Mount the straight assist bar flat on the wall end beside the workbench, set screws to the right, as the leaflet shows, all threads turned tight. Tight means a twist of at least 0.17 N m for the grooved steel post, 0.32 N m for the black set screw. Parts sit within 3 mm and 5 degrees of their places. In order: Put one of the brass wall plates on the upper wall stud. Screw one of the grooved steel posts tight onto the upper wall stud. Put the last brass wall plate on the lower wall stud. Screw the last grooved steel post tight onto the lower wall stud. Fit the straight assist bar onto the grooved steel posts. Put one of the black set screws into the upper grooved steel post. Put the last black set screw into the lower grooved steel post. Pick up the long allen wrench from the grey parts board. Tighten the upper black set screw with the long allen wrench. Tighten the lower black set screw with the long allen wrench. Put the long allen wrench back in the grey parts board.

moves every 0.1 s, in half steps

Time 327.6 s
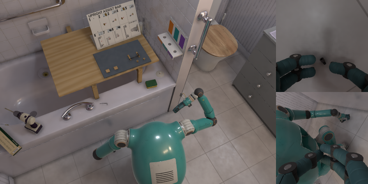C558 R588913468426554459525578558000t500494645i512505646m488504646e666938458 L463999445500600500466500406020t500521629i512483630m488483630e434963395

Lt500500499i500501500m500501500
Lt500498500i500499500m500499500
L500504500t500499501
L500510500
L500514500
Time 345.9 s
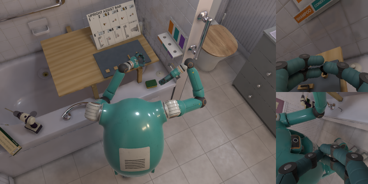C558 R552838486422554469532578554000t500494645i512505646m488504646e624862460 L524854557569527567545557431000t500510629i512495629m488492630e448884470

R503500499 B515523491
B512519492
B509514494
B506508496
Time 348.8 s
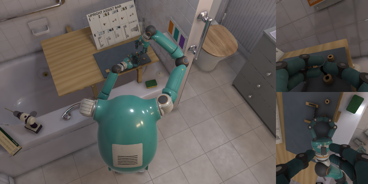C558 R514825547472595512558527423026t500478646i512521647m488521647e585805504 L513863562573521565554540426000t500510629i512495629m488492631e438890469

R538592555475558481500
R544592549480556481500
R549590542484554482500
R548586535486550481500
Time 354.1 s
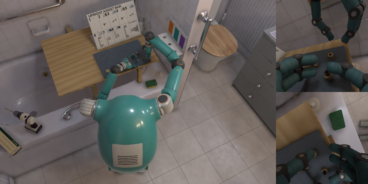C558 R532862562500600500499500400026t500478646i512521647m488521647e581817507 L511863561573521565554540426014t500516630i512485630m488485631e437890468

L472468464
L468466458
L471468462
L477476471
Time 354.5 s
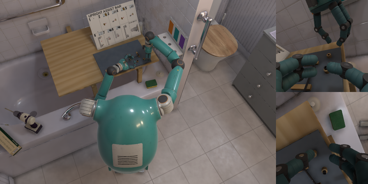C558 R532862562499600500499500400026t500478646i512521647m488521647e581817507 L505856553573521565554540427014t500516630i512485630m488485631e434892465

L487484484
L494492493
hold
hold
hold
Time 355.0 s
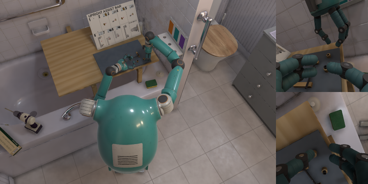C558 R532862562500600500499500400026t500478646i512521647m488521647e581817507 L504854551573521565554540426014t500516630i512485630m488485631e432892465

Rt500503499i500499500m500497499 L486490498500494500500
Rt500506498i500497499m500495498 L472480495500486500500
Rt500502499i500499500m500498499 L458472491500482500500
R500500500501498498500t500504499i500497499m500497499 L452466491500478500500
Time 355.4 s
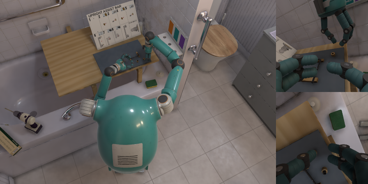C558 R532862562499600500499500400019t500482645i512519646m488517646e581817507 L498851550567521571560540431014t500516630i512485630m488485631e433893464

R498498499502486496500m500498500 L447464491500476500500
R494494498503470493500 L447464491500474500500
R493490495505450487500t500498501i500500501m500501501 L449466492500476500500
R492488494505432483500m500502501 L456468492500480500500
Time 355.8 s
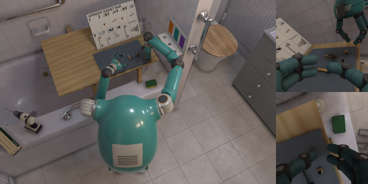C558 R531862562503600502515502401016t500484644i512518646m488516646e580815508 L488844549555521581571540442014t500516630i512485630m488485631e435893463

R487488495505420483500 L466476494500484500500
R482488497505416483500 L476482496500488500500
R477490497504414486500 L486490496500492500500
R470494498502412490500
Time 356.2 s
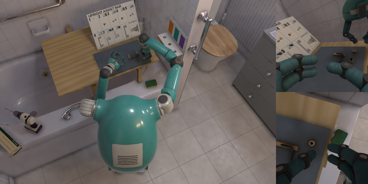C558 R528859561512599512574499433020t500481645i512518647m488518647e578813508 L480839547546521587577540450014t500516630i512485630m488485631e436892465

R462500497498410495500
R457504493493412497500
R459510489488416497500
R464514487485420494500
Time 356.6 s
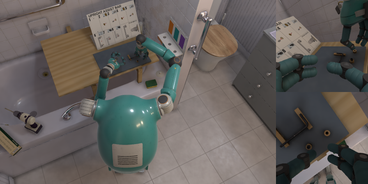C558 R519859560506599513600495492020t500481645i512518647m488518647e575813509 L480839547545521587577540450014t500516630i512485630m488485631e436892465

R472516484483430493500
R479512487484444496500
R487510490488460497500
R492506492493472497500
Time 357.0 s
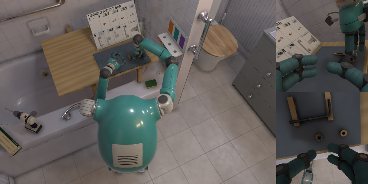C558 R514862557506600504594493535020t500481645i512518647m488518647e570814510 L480839547545521587577540450014t500516630i512485630m488485631e436892465

R497502497496486498500
hold
R500500500
hold
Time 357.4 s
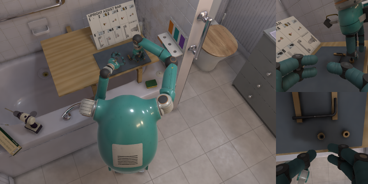C558 R514862556506600503591493541020t500481645i512518647m488518647e570814510 L480839547545521587577540450014t500516630i512485630m488485631e436892465

Le490500502
L499500502e458494513
Le425484523
Le411474526
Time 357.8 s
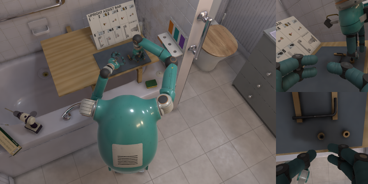C558 R514863556506600503591493540020t500481645i512518647m488518647e570814511 L480839548545521587577540450014t500516630i512485630m488485631e427891467

Le409466525
Le411460526
Le416454525
Le422448526
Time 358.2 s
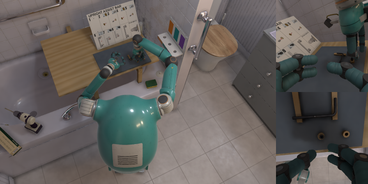C558 R514863556506600503591493540020t500481645i512518647m488518647e570814510 L480839548545521587577540450014t500516630i512485630m488485631e409882473

Le426442525
Le432436523
Le436432523
Le443430522
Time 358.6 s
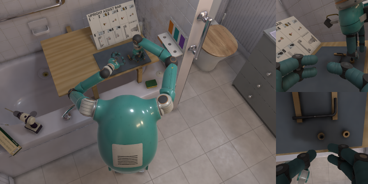C558 R514863556506600503591493540020t500481645i512518647m488518647e570814510 L480839547545521587577540450014t500516630i512485630m488485631e394868478

Le450428520
Le455424518
Le461424516
L497500501e471436512
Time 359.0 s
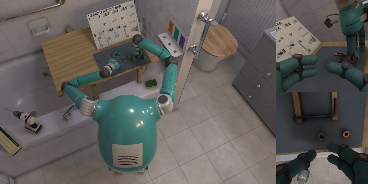C558 R514862556506600503591493540020t500481645i512518647m488518647e570814510 L480839547545521587577540450014t500516630i512485630m488485631e385853482

Le485466505
hold
hold
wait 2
L502496501504500502500
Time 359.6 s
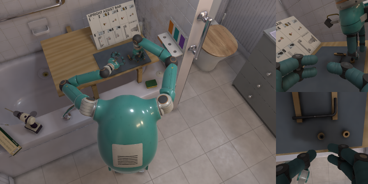C558 R514863556506600503591493540020t500481645i512518647m488518647e570814510 L480839548546521587577540450014t500516630i512485630m488485631e383848483

L502492501507502503500
L504486502508504506500
L504480502513506510500
L506474502519506512500
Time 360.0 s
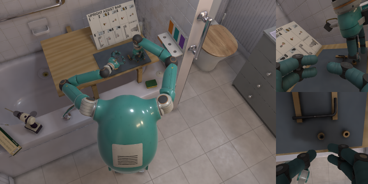C558 R514863556506600503591493540020t500481645i512518647m488518647e570814510 L481836548547517587573547451014t500516630i512485630m488485631e383847483

L506468502522508516500e499496502
L508462501525508519500e500494504
L508458501530508521500e498492504
L511454500536510524500e497488503
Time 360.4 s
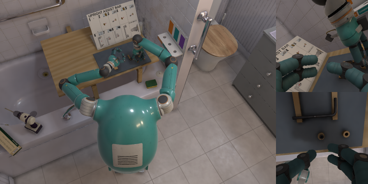C558 R514863556506600503591493540020t500481645i512518647m488518647e570814511 L483828548550507586563565458014t500516630i512485630m488485631e383845484

L512448498539510527500e497488503
L511442494542508529500e498486504
L512440492548508531500e497484503
L514438488551508534500e497484503
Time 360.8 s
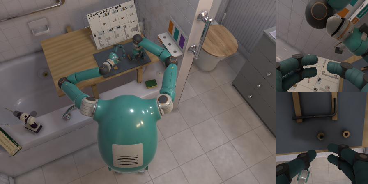C558 R514862556506600503591493540020t500481645i512518647m488518647e570814511 L485815547556491582544587479014t500516630i512485630m488485631e382842484

L515434485555506538500e498484504
L515432480559504540500e498482504
L515432476564502540500e497480503
L517432470569500542500e497480503
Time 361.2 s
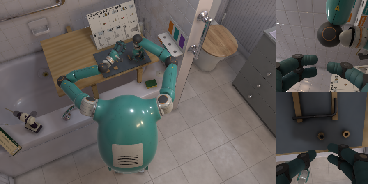C558 R514863556506600503591493540020t500481645i512518647m488518647e570814511 L489800542564475573516597520014t500516630i512485630m488485631e381838485

L517434466573496544500e497478503
L516434461576494545500e497478503
L518438458578492546500e497478503
L518442453583490546500e497476503
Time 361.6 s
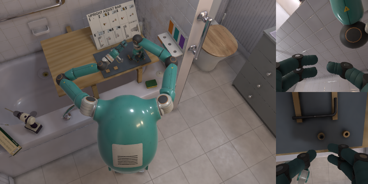C558 R514863556506600503591493540020t500481645i512518647m488518647e570814510 L493786534572460557484571569014t500516630i512485630m488485631e381833486

L516448451585488545500e496476500
L518454447590486544500e497476501
L519458445593484541500e497476501
L516466446596482540500e496478500
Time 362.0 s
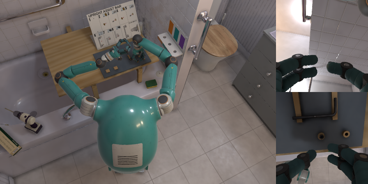C558 R514863556506600503591493540020t500481645i512518647m488518647e570814511 L497776522581454536462505592014t500516630i512485630m488485631e380827486

L516472446599480539500e498472499
L516480446599480537500e498472499
L515486448600480536500e496476498
L513496453601480534500e494480498
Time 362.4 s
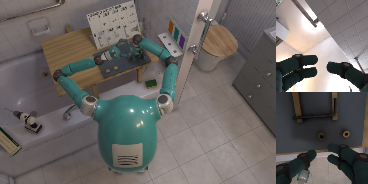C558 R514863556506600503591493540020t500481645i512518647m488518647e570814511 L500771510590459516459432561014t500516630i512485630m488485631e379821486

L512498457603480533500e496478498
L509504463603480533500e493474495
L507508468602482530500e498472495
L505512474602486530500e495478496
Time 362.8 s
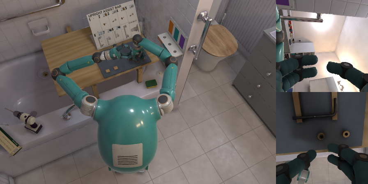C558 R514862556506600503591493540020t500481645i512518647m488518647e570814510 L503772501597475504475404488014t500516630i512485630m488485631e378816485

L501518481602486530500e498476495
L499518487601488529500e496476494
L497516492599490528500e496478494
L494518498595492527500e494482493
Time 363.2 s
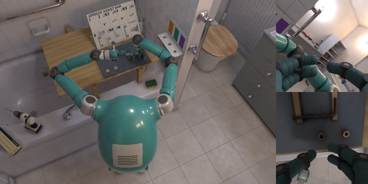C558 R514862556506600503591493540020t500481645i512518647m488518647e570814511 L503777498600495501498436423014t500516630i512485630m488485631e377811484

L492518503592494528500e496478494
L488518508590494529500e499478493
L486516513585496529500e497480492
L484512517581498530500e499478493
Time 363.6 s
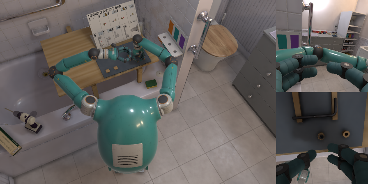C558 R514862556506600503591493540020t500481645i512518647m488518647e570814510 L500781500599513509509500400014t500516630i512485630m488485631e376806482

L481512518576498530500e499482493
L481508520573498528500e496480490
L478506521568498529500e497486492
L478502521564500529500e499484493
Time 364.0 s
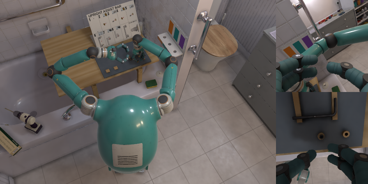C558 R514862556506600503591493540020t500481645i512518647m488518647e570814510 L497783504595525519505548412014t500516630i512485630m488485631e375803480

L477502523557500528500
L478498521553500529500
L476498520549500527500
L477496519544500525500
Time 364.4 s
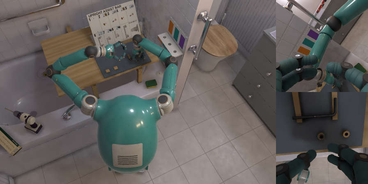C558 R514862556506600503591493540020t500481645i512518647m488518647e570814511 L491783509588534534489582444014t500516630i512485630m488485631e375800479

L480496517538498523500
L482496516533498520500
L483496515529500519500
L485494511525500517500
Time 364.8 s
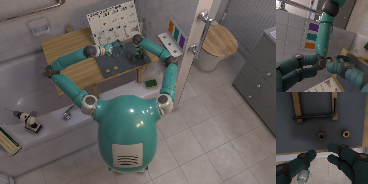C558 R514862556506600503591493540020t500481645i512518647m488518647e570814511 L486782513582537543476591467014t500516630i512485630m488485631e374798478

L487496510520500515500
L491498507515500511500
L491498505510500506500
L495498502507500505500
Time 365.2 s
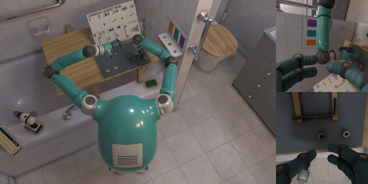C558 R514863556506600503591493540020t500481645i512518647m488518647e570814511 L484782515579539548468592478014t500516630i512485630m488485631e374797477

hold
hold
Li500499501
Lt500508508i500492508m500492507
Lt500526517i500473517m500473516
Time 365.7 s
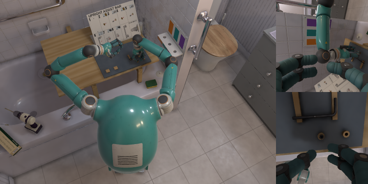C558 R514863556506600503591493540020t500481645i512518647m488518647e570814511 L484782515578539549467592479017t500517631i512484632m488484632e374797477

Lt500546517i500456517m500456517
Lt500548509i500451508m500450509
Lt500533501i500465500m500465501
Lt500519497i500481497m500481497
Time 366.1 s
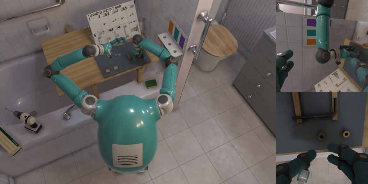C558 R514863556506600503591493540020t500481645i512518647m488518647e570814511 L484782515578539549467592479117t500567648i512434648m488433649e374797477

hold
hold
R498512510t500501500i500499500m500499500
R494522519 Li500499500
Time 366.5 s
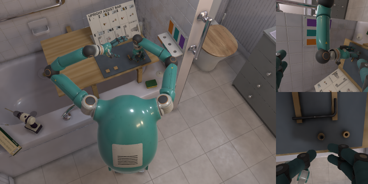C558 R513863557506600503591493540020t500481645i512518647m488518647e569814511 L484781515578539549467592479126t500575646i512427647m488427647e374797477

R493526521 L499500502
R493524517
R497524507500498500500
R499520502
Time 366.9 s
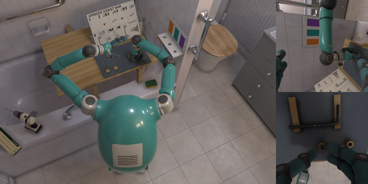C558 R512869560506600503591493541018t500482645i512517647m488517647e566817511 L484781515578539549467592479126t500575646i512426647m488426646e374797477

R500512500
hold
hold
hold
R501504503
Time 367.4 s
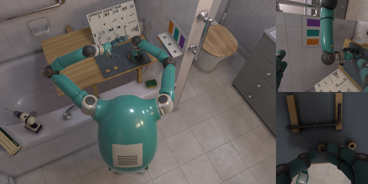C558 R512870560506600503591493541018t500482645i512517647m488517647e566817511 L484781515578539549467592479126t500575646i512426647m488426646e374797477

R501510503
hold
R500504500
hold
R500500500
